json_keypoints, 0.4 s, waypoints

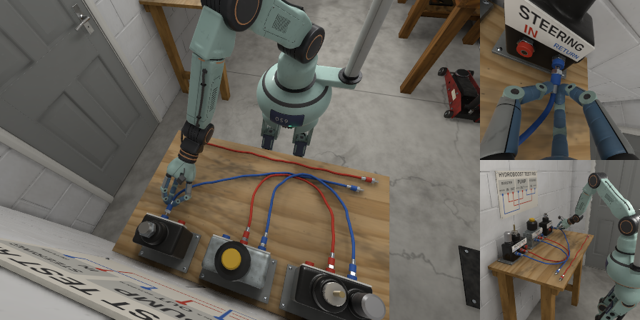R 585 -294 951, 78 -25 -58, -22 -97 12, 4, tips 0 -20 145, 6 2 148, -4 2 147. Base. Camera 740 57 1631, -45 -22 -86, -30 95 -8
{"arm": {"points": [491.5, -264.3, 1020.1, 587.7, -282.2, 949.5, 582.4, -305.5, 952.4], "thumb": [0.0, -20.3, 144.7], "index": [5.5, 1.7, 147.6], "middle": [-3.7, 1.5, 147.2]}, "base": [0.0, 0.0, 0.000]}

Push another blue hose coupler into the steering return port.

{"arm": {"points": [495.5, -265.9, 1019.9, 596.7, -260.9, 946.8, 582.2, -328.2, 955.1], "thumb": [0.0, 12.6, 122.7], "index": [-37.5, -21.4, 96.6], "middle": [37.3, -21.5, 96.7]}, "base": [0.1, -0.2, 0.000]}
